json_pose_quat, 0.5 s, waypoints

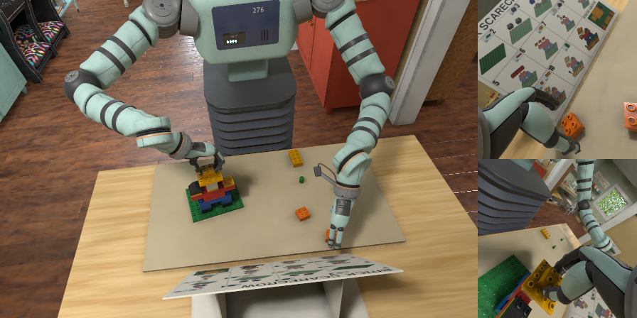R 428 -152 970, 3 1 -100, -23 97 1, 26, tips 13 18 104, 17 56 105, 4 57 105. L 580 159 833, 0 0 -100, -94 33 0, 68, tips 13 1 105, 18 -79 105, 3 -79 105. Base. Camera 965 -72 1594, -67 0 -75, 9 99 -8
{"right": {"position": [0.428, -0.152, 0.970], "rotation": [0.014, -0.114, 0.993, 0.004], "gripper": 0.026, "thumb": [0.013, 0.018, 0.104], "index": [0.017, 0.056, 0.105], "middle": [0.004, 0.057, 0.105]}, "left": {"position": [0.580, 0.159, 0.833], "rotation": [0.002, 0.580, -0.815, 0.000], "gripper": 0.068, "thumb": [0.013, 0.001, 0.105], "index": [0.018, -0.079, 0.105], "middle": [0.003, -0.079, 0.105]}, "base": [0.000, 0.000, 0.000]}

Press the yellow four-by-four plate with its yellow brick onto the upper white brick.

{"right": {"position": [0.428, -0.152, 0.965], "gripper": 0.011, "thumb": [0.015, 0.041, 0.097], "index": [0.017, 0.041, 0.100], "middle": [0.004, 0.049, 0.102]}, "left": {"position": [0.580, 0.159, 0.832], "middle": [0.004, -0.079, 0.105]}}
